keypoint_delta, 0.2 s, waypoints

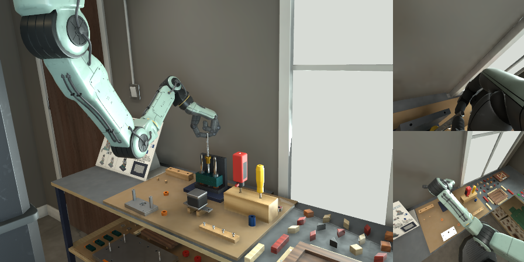R 26 384 1325, 6 100 0, 100 -6 1, 0, tips 23 42 128, 26 65 131, 8 54 76, -13 52 67. Base. Camera 641, -1 26 97, 100 6 0

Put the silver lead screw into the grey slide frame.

R500539497t502508497i500493496m500500500r500500500
